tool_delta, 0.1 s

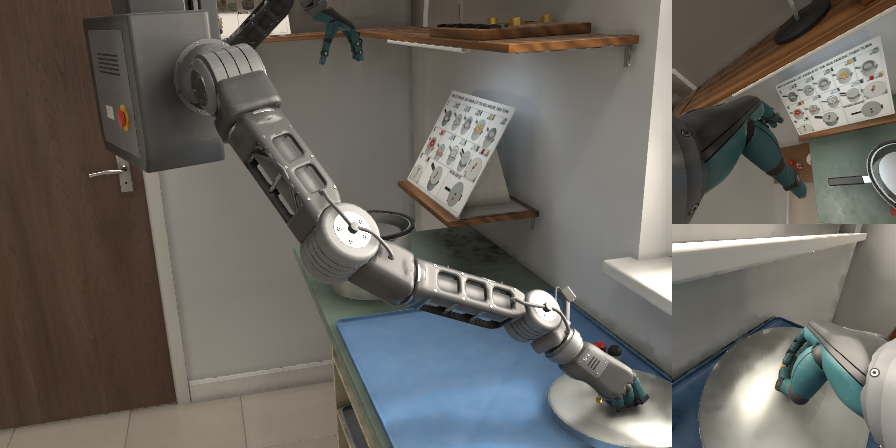R 452 657 990, 45 83 33, 57 2 -82, 0, tips 18 38 106, 18 57 108, 7 45 63, -10 42 57. L 8 125 1823, 0 100 0, -85 0 -53, 96, tips 15 12 123, 21 -106 124, 4 -106 125, -13 -107 122. Base. Camera 687, -2 31 95, 100 6 0

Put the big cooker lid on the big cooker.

R502500498500500500501t503520485i505480484m500500500r500500500 L500500500 B500500500
